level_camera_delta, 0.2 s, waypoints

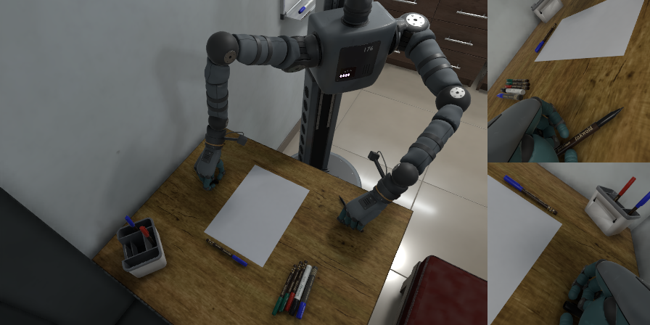R -167 909 615, 9 99 -6, -56 0 -83, 9, tips 17 30 106, 18 65 108, 6 43 74, -10 40 66, -21 39 60. L 258 910 458, 1 100 -2, 94 0 34, 7, tips 18 -31 106, 18 -63 108, 7 -43 74, -10 -40 66, -21 -40 59. Camera 1656, -6 79 61, 100 8 0

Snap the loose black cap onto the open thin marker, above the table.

R500500500500500500494t500505500i500495500m500500501r500499500l500500500 L500500500500500500494t500495500i501505500m500500500r500500500l500500500
